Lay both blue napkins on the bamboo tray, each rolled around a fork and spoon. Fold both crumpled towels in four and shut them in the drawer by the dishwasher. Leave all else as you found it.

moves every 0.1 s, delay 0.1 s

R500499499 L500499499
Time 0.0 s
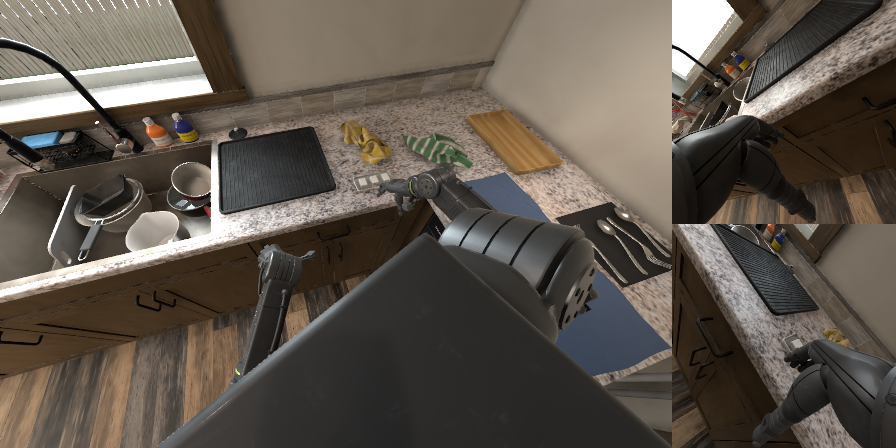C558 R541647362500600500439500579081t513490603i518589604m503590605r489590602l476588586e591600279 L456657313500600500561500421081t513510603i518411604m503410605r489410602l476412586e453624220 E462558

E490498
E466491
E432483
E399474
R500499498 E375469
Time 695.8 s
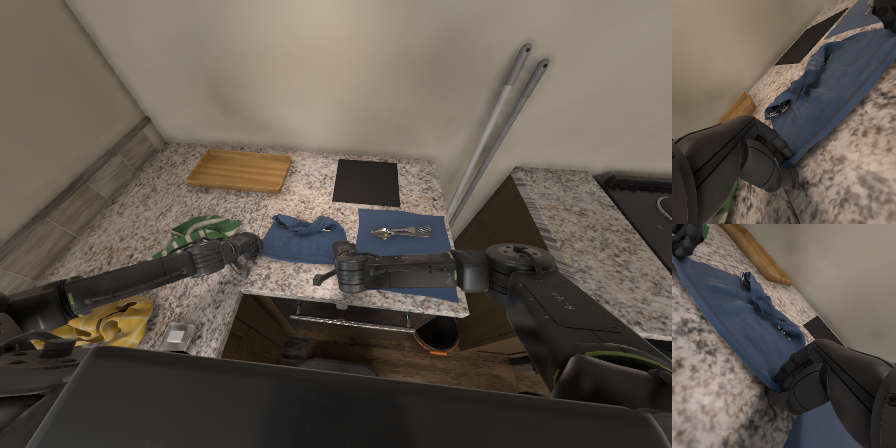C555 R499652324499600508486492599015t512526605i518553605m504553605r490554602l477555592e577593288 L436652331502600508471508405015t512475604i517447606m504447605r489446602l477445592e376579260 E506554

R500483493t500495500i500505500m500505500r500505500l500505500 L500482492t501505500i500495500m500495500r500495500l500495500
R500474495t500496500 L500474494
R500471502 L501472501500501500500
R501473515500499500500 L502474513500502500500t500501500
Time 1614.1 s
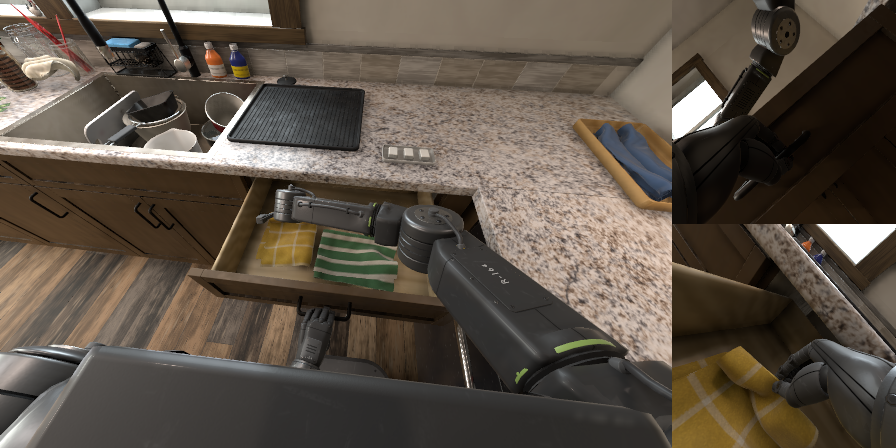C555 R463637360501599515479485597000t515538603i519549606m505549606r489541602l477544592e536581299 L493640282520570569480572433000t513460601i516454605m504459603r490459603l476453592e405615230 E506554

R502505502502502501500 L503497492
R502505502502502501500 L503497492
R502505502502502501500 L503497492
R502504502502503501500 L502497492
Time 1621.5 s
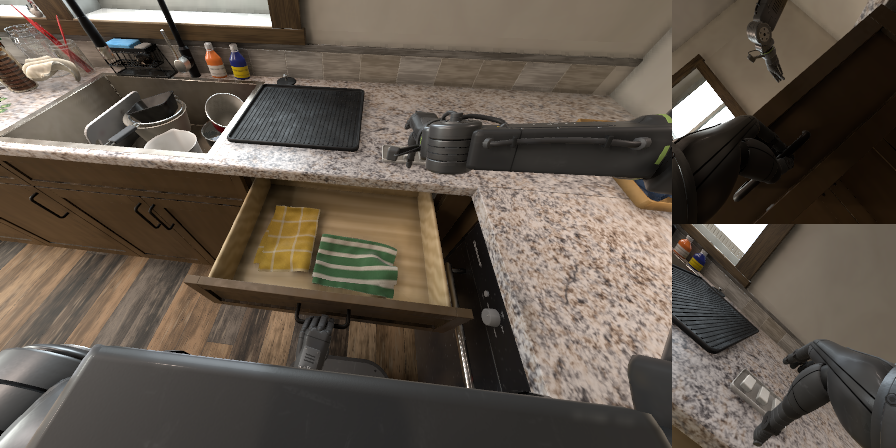C555 R542579363503589546507454588081t512490603i518586605m503588605r489589602l476587586e601532285 L493640278521570569480572433000t513460602i517454605m503460603r490461602l477453592e404613224 E506554

R559497491503505499500e532508463 Ll500501500
R558497491503504499500t500499500r500501500
R555497490503504499500
R549497491503504500500m500501500 Ll501502499
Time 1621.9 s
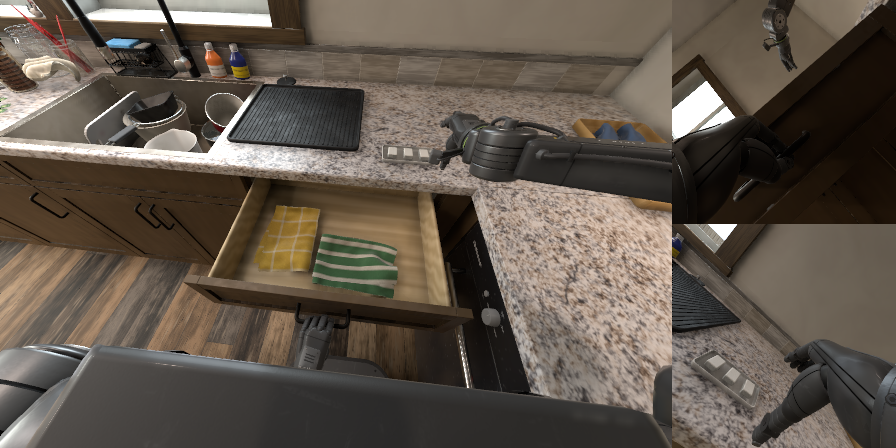C555 R561577360506587549511450586081t513490603i518589604m503589605r490590602l477588586e612535272 L493640278520570569480572433000t513460602i517454605m503460603r490461602l476453592e404613225 E506554

R540498492 Lr500501500
R530499493502503500500
R518499495
Lr500501500
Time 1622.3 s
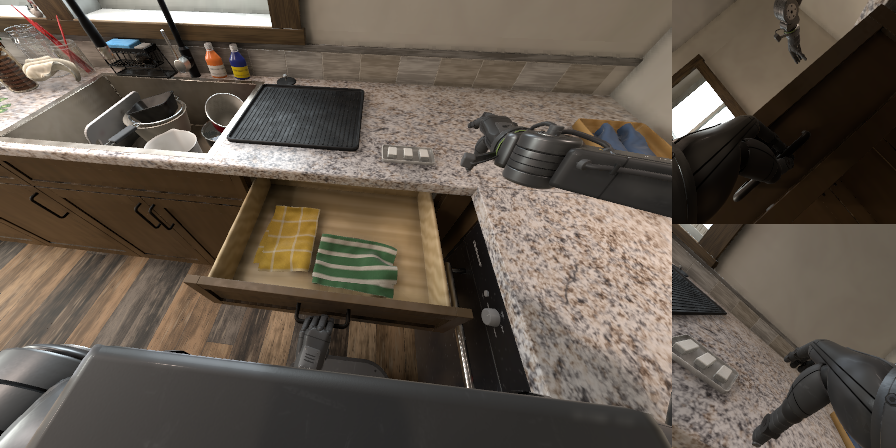C555 R574577358508586551514448584081t513490603i518589604m503590605r489590602l477588586e619538262 L493640278520570569480572433000t513460602i517454605m503460603r489460603l476454592e404613225 E506554

hold
Ll501501500
Lr501500500
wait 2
Lr500501499
R499500498 Lr500502499
hold
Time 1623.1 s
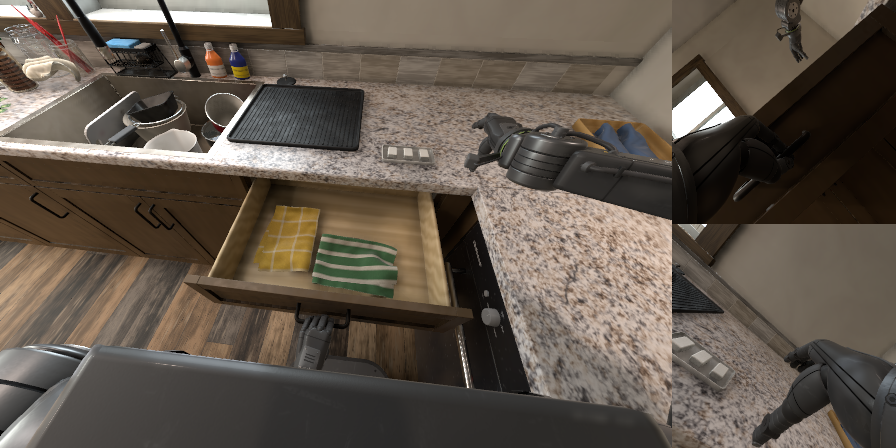C555 R575577358509585551515448584081t513490603i518589604m503590605r489590602l477588586e619539261 L493640278520570569480572433000t513460602i517454605m503460603r490460603l476453592e404613225 E506554

hold
hold
hold
R494501493498499500500t500501501i500499501m500499500r500499500e499494501
R486504487495497500500t500502501i500496501m500497500r500497500l500498501 Ll500502500
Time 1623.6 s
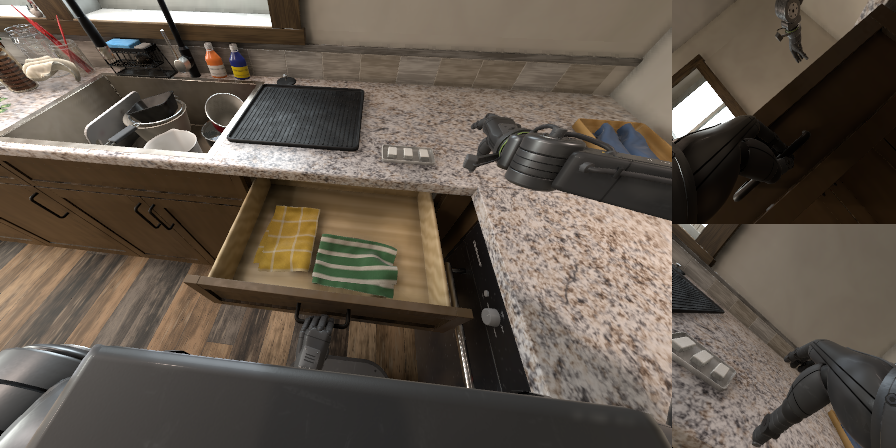C555 R575577358509585551515448584081t513490603i518589604m503590605r489590602l477588586e619539261 L493640278520570569480572433000t513460602i517454605m503460603r490460603l476453592e404613225 E506554

R474509478491496501500t500504501m500499500r500496500
R467514471489495502500t500514503i500492502m500496500r500494500l500496502
R462518467487495502500t500504501i500499500m500496500r500497500l500499501 Li500524488l501503499
R462521465486495502500t500504500i500502499m500496500r500496500
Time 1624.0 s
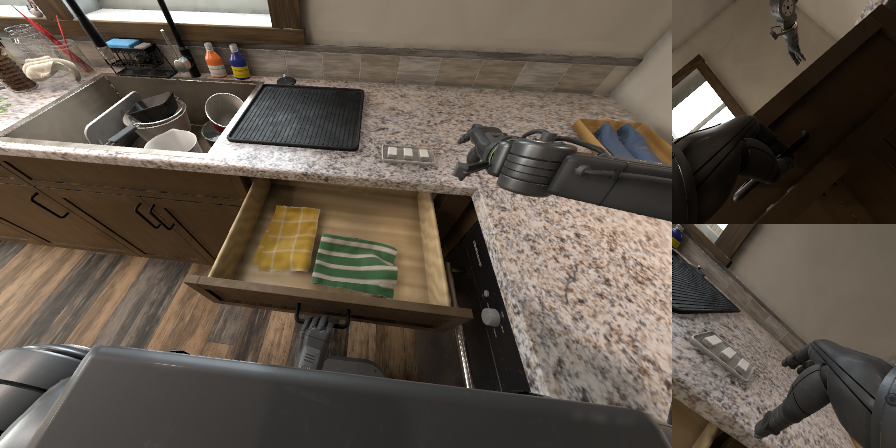C555 R566581351505590543511456589073t513498605i518579607m503587605r489584602l477584587e618537262 L493640278520570569480572433000t513460602i517454605m503460603r490460603l476454592e404613225 E506554

R463522466486496501500m500495500r500496500l500499500
R464524466486498501500t500501499i500502498m500495500r500496500l500497501e489494520
R464526465486499501500t500502499i500498498m500495500r500496500e484494525 Lr500501500
R465529464486500501500t500504500i500496499m500495500r500496500l500494503e482495527
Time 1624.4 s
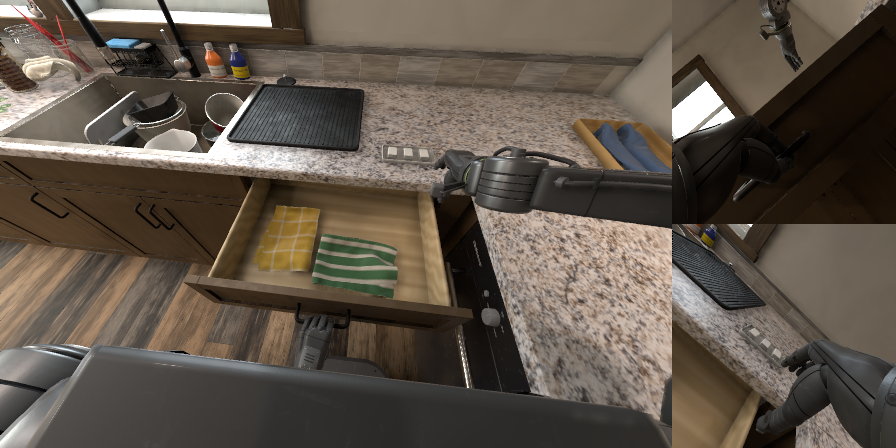C555 R553589340503596529508471595068t513499605i517579607m503580605r489580602l477582588e616536267 L493640278520570569480572433000t513460602i516454606m503460602r490460603l476454592e404613225 E506554

R466532464486500501500t500505500i500499499m500495500r500496500l500494503
R469534466487500502500t500506500i500497500m500495500r500495500l500493503 Lr500499500l502502499
R474537470488500502500m500496500r500496500
R479540473490499501500t500504500i500496500m500496500r500496500l500496501
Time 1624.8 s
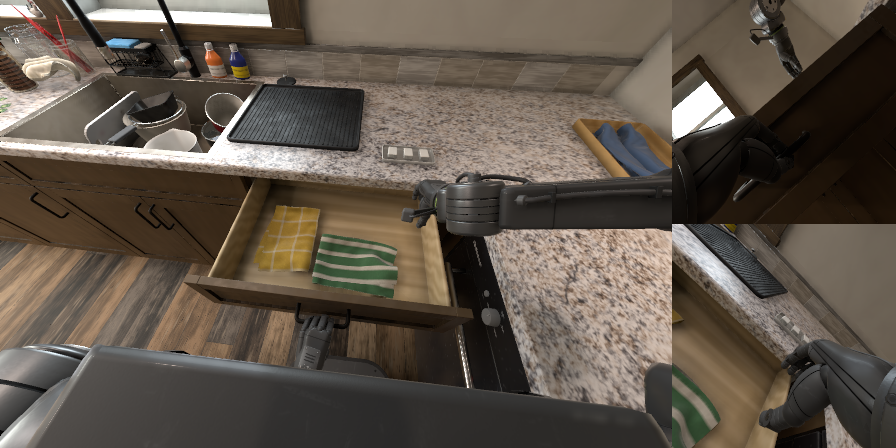C555 R542600328501599514509486599058t513505604i517575606m503575605r489575602l476576591e610536276 L493640278520570569479572433000t513460602i516454606m503460602r490460603l476454592e404613225 E506554

R483544477491499501500i500496500m500497500e486520521 Li500523488r501504497l503501500
R486547480493500501500t500507500i500498500r500497500e486523520 Lr501505497
R490547484494500501500t501518498i500492500m500495499e486525517
R493544487496500501500t500502500i500499500m500499500l500499500e489526513 Li500524487r500502499l500502499
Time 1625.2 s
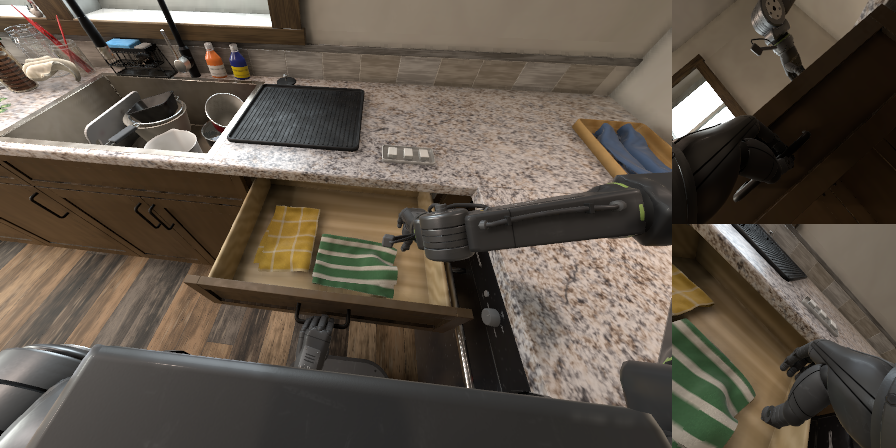C555 R536615321500600504508496600049t513510605i517571606m503571605r489571602l476573592e605542284 L493640278520570569480572433000t514460602i517454606m503461602r490461602l478454593e404613225 E506554

R496536491497500500500t499496500i500499500l500500499
R498528493
R500516496t500495500
hold
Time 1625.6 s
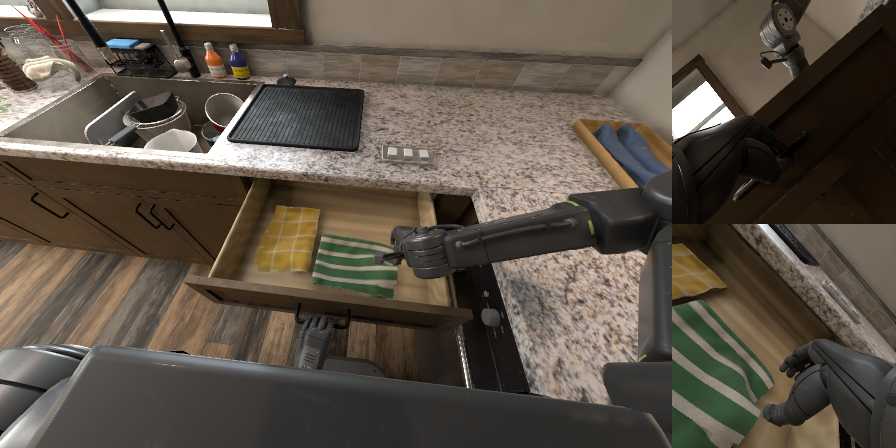C555 R535627318500600500509500600047t512510604i517569606m503570605r489570602l476572591e601550287 L493640278521570569480572433000t513460602i516454605m503461602r490461602l477454592e404613224 E506554

R501501498
hold
Ll500501500
hold
R501500498 Lr500501500
R501503497501500500500 Ll500502499
R501505496502500500500
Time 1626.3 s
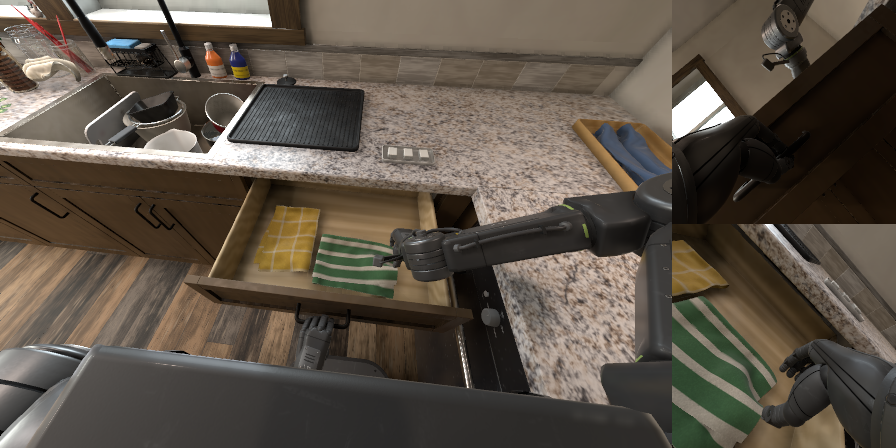C555 R535629318500600500509500600048t513509604i517569606m503570605r489570602l476572591e601552288 L493640278521570569480572433000t513460602i516454605m503461602r490461602l477454592e404613225 E506554

R500506496
R501506496503500501500 Lt507470479
R501506496 Lr500501500
R501507496502500500500
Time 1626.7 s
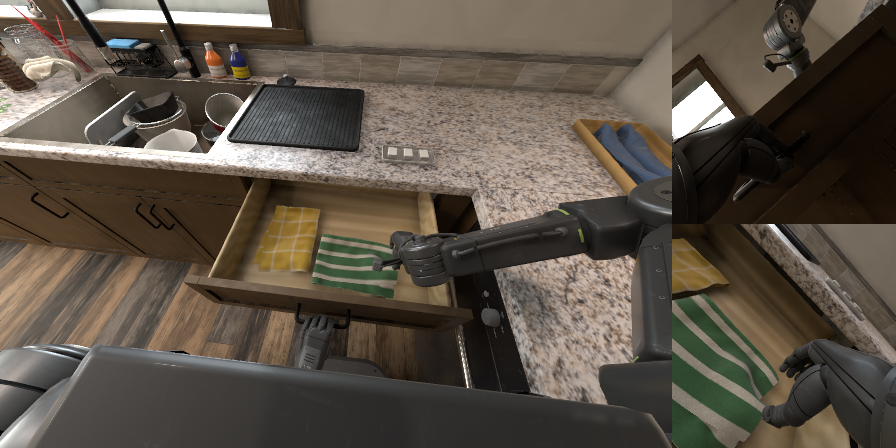C555 R535631317500600502508498600048t513509604i517569606m503570605r489570602l476573591e601554288 L493640278521570569480572433000t513460602i516454605m503461602r489461602l476454592e404613225 E506554

R501506497502500500500
R501506497502500500500 Lr501500500l500501500
R501506497502500500500
R501507496502500500500
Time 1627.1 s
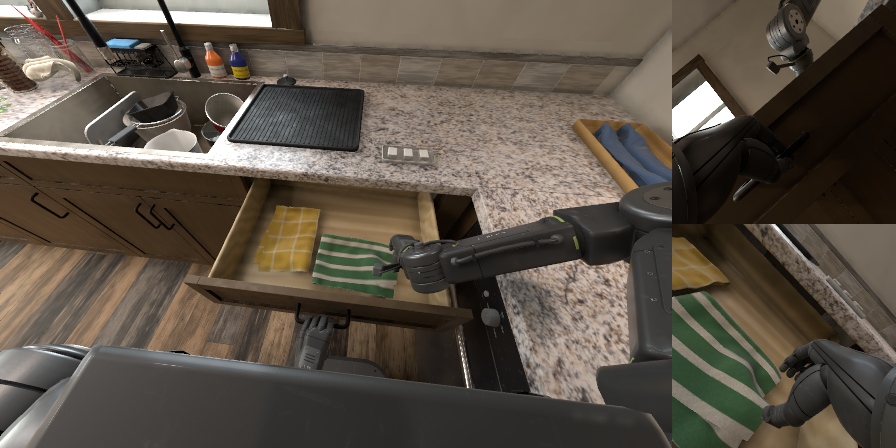C555 R535633317500600504509496600048t513509604i517569606m503570605r489570602l476573591e601556287 L493640278521570569480572433000t513460602i516454605m503461602r489460603l476454592e404613225 E506554

R501507497 Lr500501499l500502500
R501507497 Lr500502499
R501507498501500500500e497503502 Ll501502499
R501507498 Ll501503499
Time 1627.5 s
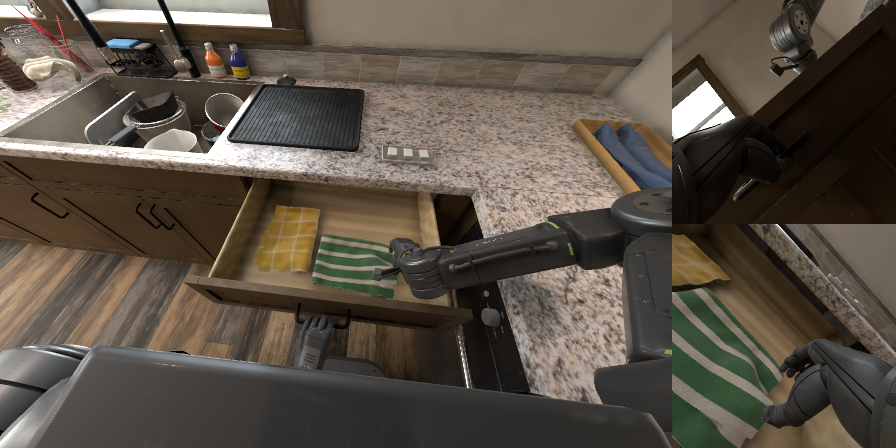C555 R535635316500600506508494599048t513509604i517569606m503570605r489570602l476573591e601558287 L493640278520570569480572433000t513460602i516454605m503461602r490460602l476454593e404613225 E506554

R501506499 Lr500501500
R500506498 Ll501502500
R500506498
R500507498 Lr500499500
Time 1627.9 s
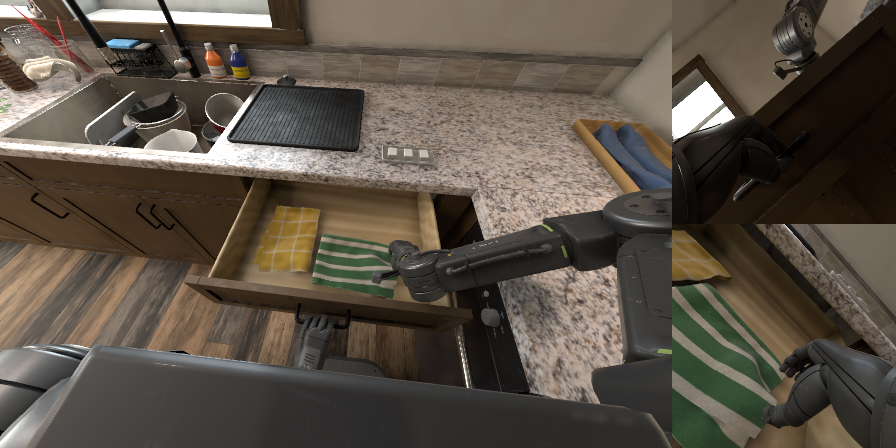C555 R535638316500600506509494599048t513509604i517569606m503570605r489570602l476573591e600560288 L493640278521570569480572433000t513460602i516454605m503461602r489460603l476454592e404613225 E506554

R501507499 Ll501503499
R501507499
R501507499 Lt508471480i500523488r501504498l502503499
R500507498 Lr501505497
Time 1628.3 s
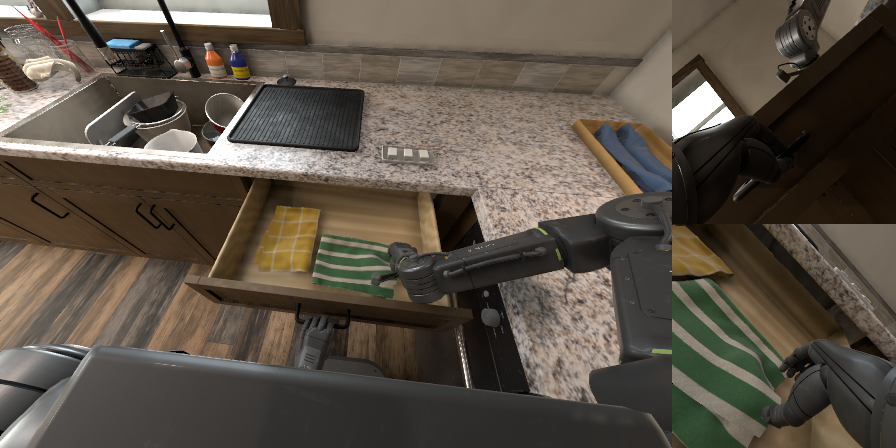C555 R535641316500600506509494599048t513509604i517569606m503570605r489570602l476573591e599561288 L493640278520570569480572433000t513460602i516454605m503461602r489459603l476455593e404613225 E506554

R500507498 Lt507470480r501504498
R501506498 Lr500502499
R501506499 Li500524487
Lt507470479
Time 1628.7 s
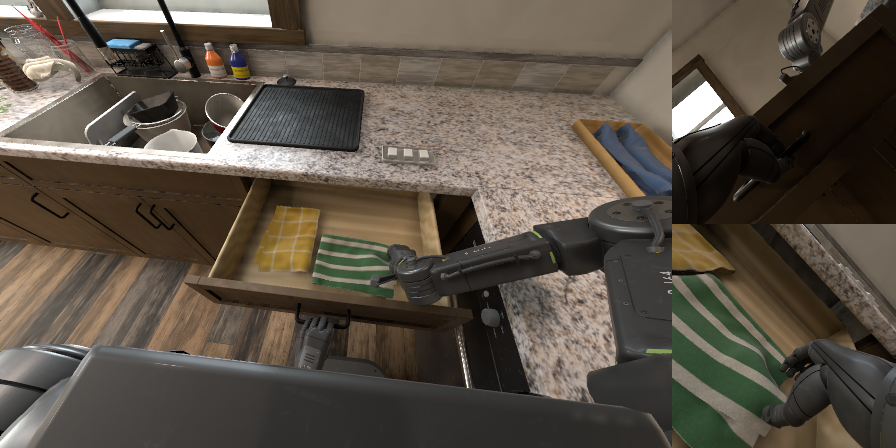C555 R535643316500600506509494599048t513509604i517569606m503570605r489570602l476573591e599563288 L493640278521570569479572433000t514460602i517454605m503461602r490461602l476455593e404613225 E506554

Lr501501500
Lr501500500
hold
Lr500502499
hold
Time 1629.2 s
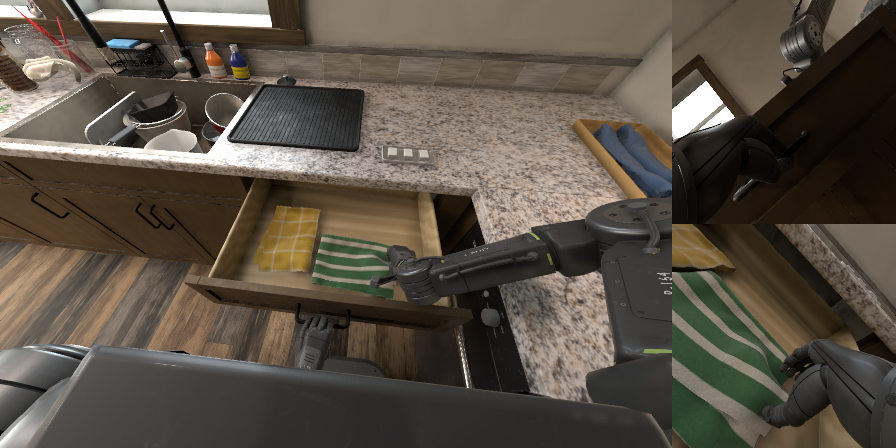C555 R535644316500600506508494599048t513509604i517569606m503570605r489570602l476573591e599564288 L493640278521570569479572433000t513460602i516454605m503461602r490461602l476455593e404613225 E506554

R501500498
Lr500501500
R501501498
hold
R500501499 Lr501500500l501502499
R500501499
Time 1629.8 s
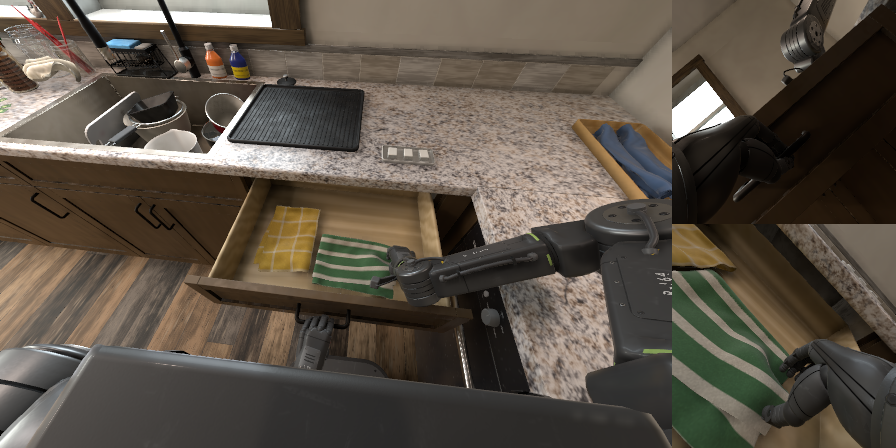C555 R535645316500600506509494599048t513509604i517569606m503570605r489570602l476573591e599564288 L493640278521570569479572433000t513460602i516454605m503461602r489461603l476455593e404613225 E506554

hold
Li500523488r500502499
R501500499
hold
Li500524487r500501499
hold
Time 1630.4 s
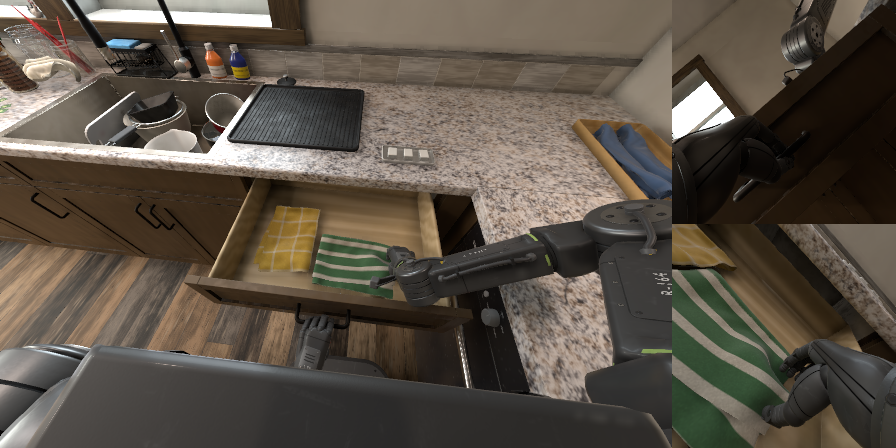C555 R535645316500600506509494599048t513509604i517569606m503570605r489570602l476573591e599565288 L493640278521570569480572433000t513460602i517454605m503461602r490461602l476455592e404613225 E506554

hold
R500500498
hold
R501501499
R501501499
R501502499
hold
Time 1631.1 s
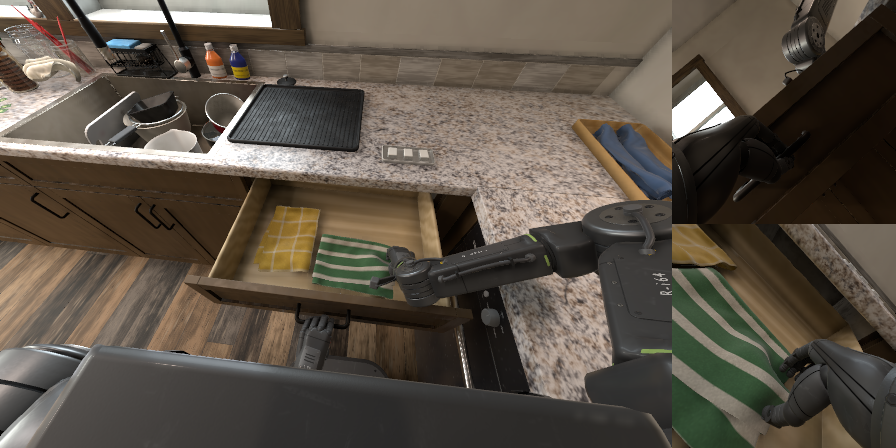C555 R535646316500600506509494599048t513509604i517569606m503570605r489570602l476573591e599565288 L493640278521570569480572433000t513460602i516454605m503461602r490461602l476455592e404613225 E506554

R500501499
R500501499 Lr500501500
hold
R501501498
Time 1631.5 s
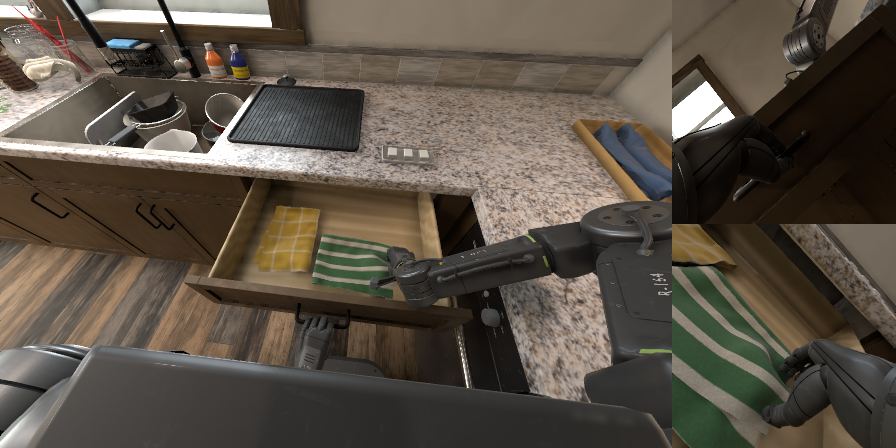C555 R535647316500600506509494599048t513509604i517569606m503570605r489570602l476573591e598566288 L493640278521570569480572433000t513460602i516454605m503461602r489461602l476455592e404613225 E506554

R501501498 Lr500499500
R501502498
hold
R500501499 Li500523488r501505497l503502499
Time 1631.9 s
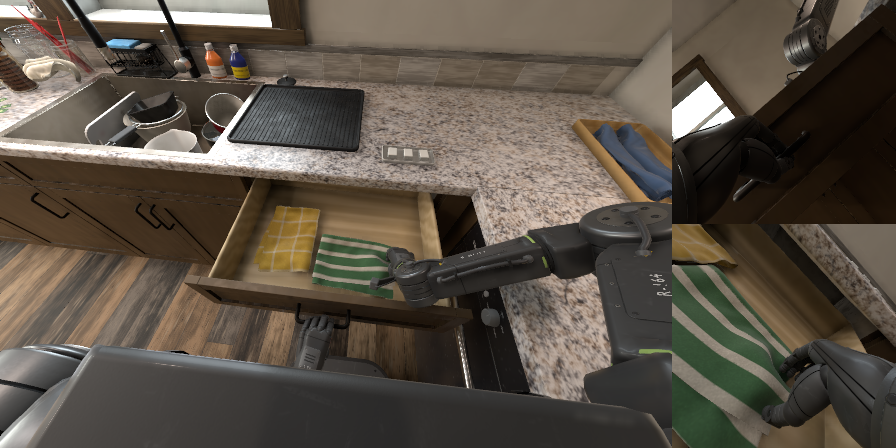C555 R535647316500600506509494599048t513509604i517569606m503570605r489570602l476573591e598566288 L493640278521570569480572433000t513460602i516454605m503461602r489460602l476455592e404613225 E506554

R500501499
R500501499 Lr501503499l501502499
R501502499 Lr501501500l500501499
hold
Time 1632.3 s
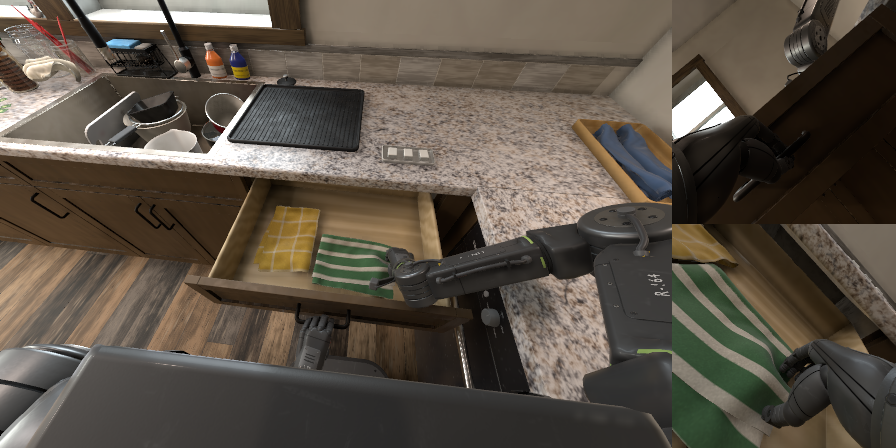C555 R535648316500600506509494599048t513509604i517569606m503570605r489570602l476573591e598566288 L493640278521570569480572433000t513460602i517454605m503461602r490462601l477454592e404613225 E506554

hold
Ll501501500
Rt499500501
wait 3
Rm500499500r500498500l500498500 Lr500501500
Rt500507499i500496500m500497500r500494500l500494500
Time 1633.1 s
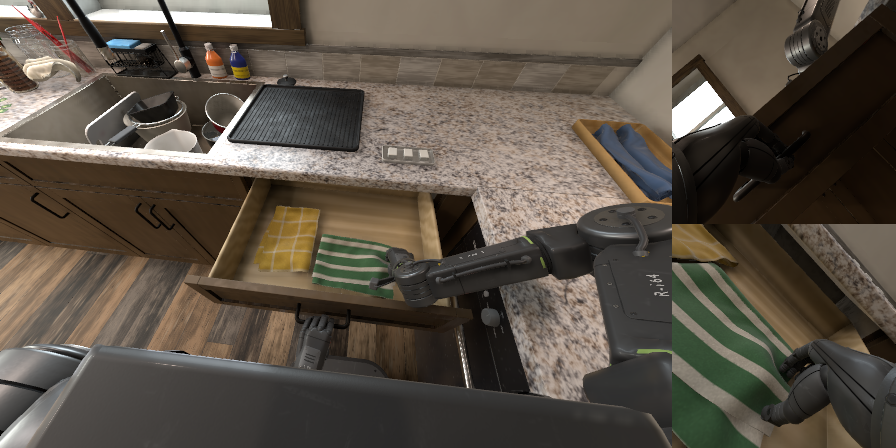C555 R535648316500600506509494599048t513509605i517569606m503570605r489570602l476572591e598566288 L493640278521570569480572433000t513460602i517454605m503461602r490461602l477454592e404613225 E506554

R501501499t500514498i500492499m500495499
Rt501519497i500489499m500494499r500495500l500495500 Lr500502499
Rt501513498m500493499r500494500l500494500
Rt500505499i500495499m500494500r500492500l501492500
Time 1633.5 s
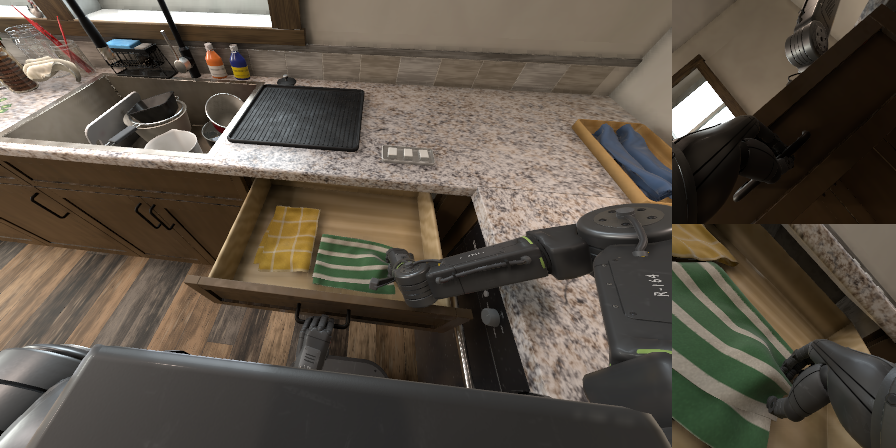C555 R535648316500600506509494599027t513523603i517561605m503565605r489564602l476566591e598567288 L493640278521570569480572433000t513460602i517454605m503461602r490461602l477454592e404613225 E506554

Rt500499500i500497500m500495500r500492500l501492500 Lr500501500
R500499498t499497501r500494500l500494500
Rt499497501m500498500r500496500l500496500
Rt499497501r500497500l500497500 Lr500500499
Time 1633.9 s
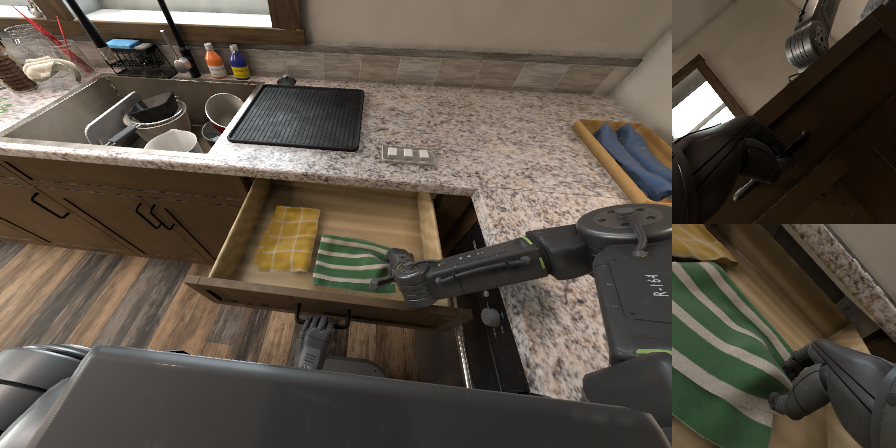C555 R535648316500600506509494599021t513524603i517557605m503559604r489555602l477557591e598567288 L493640278521570569480572433000t513460602i517454605m503461602r489461603l477454592e404613225 E506554

hold
hold
Rt500495501i500503501m500502501r500504500l500503501 Lr501502499l500501500
Rt500489501i500510501m500508501r500512500l499512501
Rt500486501i500513501m500512501r500517500l499516501 Ll500502499
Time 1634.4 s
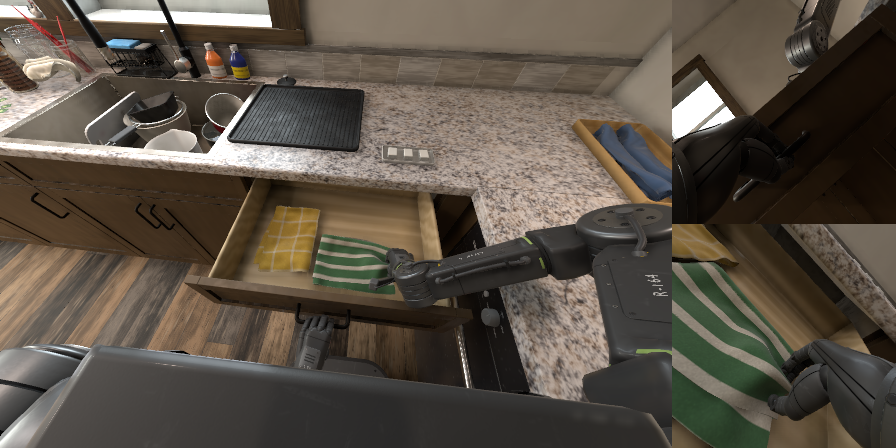C555 R535648316500600506509494599025t513521604i517558605m503559605r489555602l477557592e598567288 L493640278521570569480572433000t513460602i517454605m503461602r490461602l476454592e404613225 E506554

Rt500486500i500511500l500512500 Lr500501500
Rt500488500m500506500r500508500l501507499 Li500524487
Rt500491499l501504499 Lt507469478l501501500
Rt500493500
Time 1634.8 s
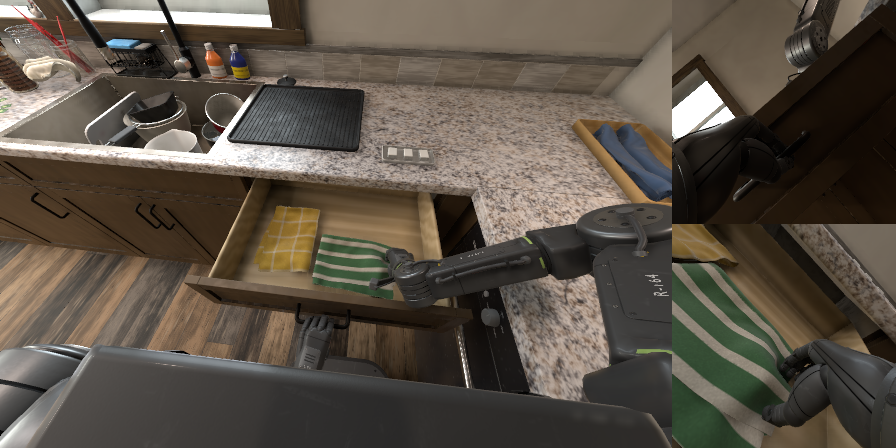C555 R535648316500600506509494599050t513508604i517571606m503570606r489571603l477571592e598567288 L493640278521570569480572433000t513460602i517454605m503461602r490461602l476454592e404613225 E506554

Rt500494500i500502500m500502500r500502500l500503500
Rt500495500l500501500
Rt500494500i500504500m500504500r500504500l500501500 Ll501502499
Rl500502499
Rt500495500i500504500m500504500r500504500l500504499
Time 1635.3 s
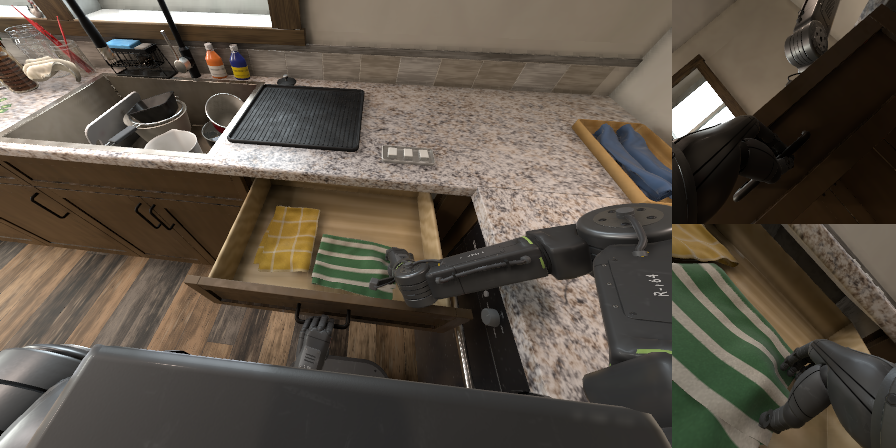C555 R535648316500600506509494599058t512502604i517573606m503573606r489573603l477575592e598567288 L493640278521570569480572433000t513460602i516454605m503461602r490461602l476454592e404613225 E506554

Ll500501500
Rt501496499i500503499m500504499r500504500l500503499
Rl500502499
Rt501496499i500504500m500504500r500504500l500503499 Ll501502499
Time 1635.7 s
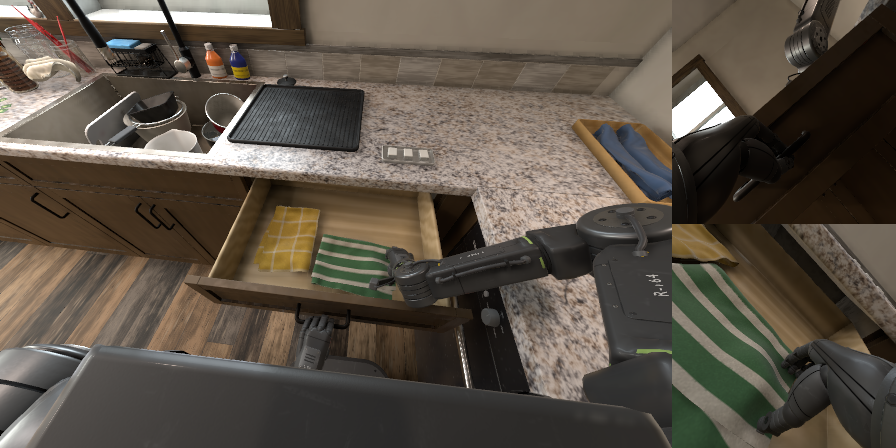C555 R535648316500600506509494599066t512498604i517577606m503577605r489577603l477579590e598567288 L493640278521570569480572433000t513460602i516454605m503461602r490461602l476454592e404613225 E506554

Rm500502500
Rt500498500
Ll501501500
Rt500498500i500501500m500502500r500502499l500501499
Rt500498500
Rt500497500i500502500m500503500r500502500l500502499
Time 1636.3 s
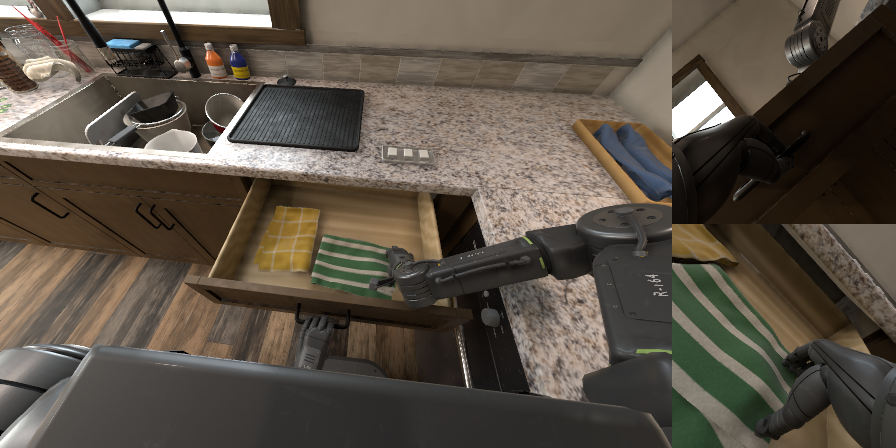C555 R535648316500600506509494599073t513495604i518581606m503580605r489581602l477582589e598567288 L493640278521570569480572433000t513460602i516454605m503461602r490461602l476454592e404613225 E506554

Rt500497500i500502500m500503500r500502500l500504498
Ri500502500
Ll500502499
Rt500498499i500502500m500502500r500503500l499503498
hold
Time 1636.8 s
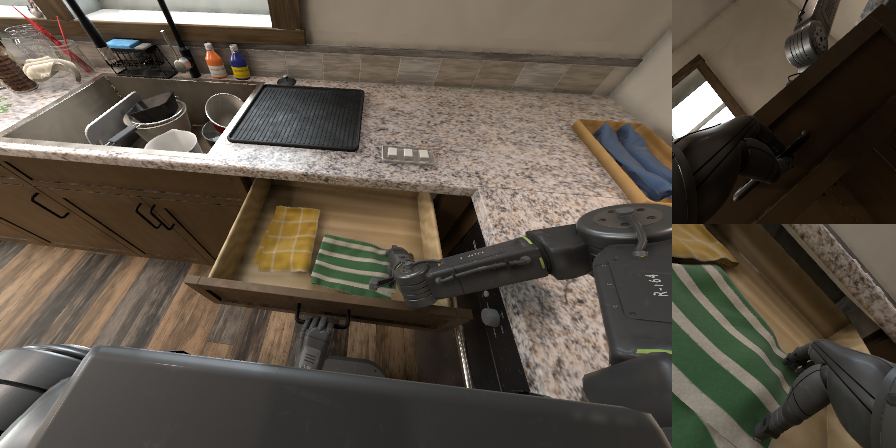C555 R535648316500600506509494599079t513492604i518584605m503584605r489584602l477583588e598567288 L493640278520570569480572433000t513460602i516454605m503461602r490461602l476454592e404613225 E506554

Ll501501500
hold
hold
Rt500501500 Ll501502499
Rt500502500
Rt500503500
Rt500505501
Ll501501500
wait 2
